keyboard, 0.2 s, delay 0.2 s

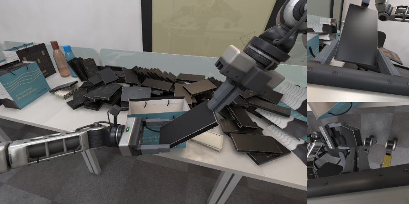R 146 206 278, -43 90 4, 90 43 -8, 6. L 35 317 289, 99 -14 -8, -9 0 -100, 86. Camera 526, 0 58 82, 100 0 0

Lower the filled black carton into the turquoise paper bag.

R> d3 r4 z2 L> x5
